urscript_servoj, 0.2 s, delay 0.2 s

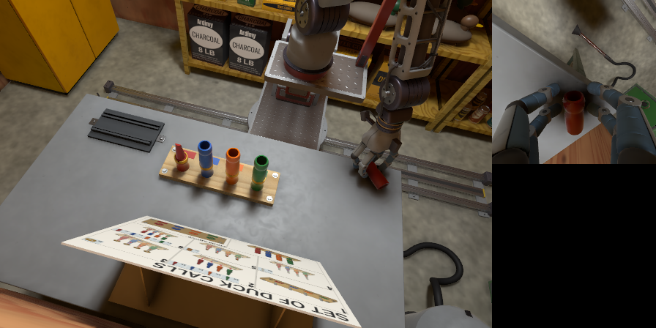R joints -33 23 133 3 14 -98, 654 242 880, 14 11 -98, -61 79 0, 40, tips 18 -28 146, 18 28 146, -18 29 146, -18 -28 147. Torso joints 399. Camera 1188 -26 1583, -52 -8 -85, -26 96 6
servoj([-0.5739, 0.4021, 2.3126, 0.0576, 0.2458, -1.7118])
rq_move(174)
set_thumb([0.018, -0.028, 0.146])
set_index([0.018, 0.028, 0.146])
set_middle([-0.018, 0.029, 0.146])
set_ring([-0.018, -0.028, 0.147])
set_torso([0.399])

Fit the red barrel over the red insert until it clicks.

servoj([-0.5737, 0.4030, 2.3134, 0.0586, 0.2432, -1.7124])
rq_move(192)
set_thumb([0.018, -0.023, 0.146])
set_index([0.018, 0.024, 0.146])
set_middle([-0.018, 0.025, 0.146])
set_ring([-0.018, -0.023, 0.147])
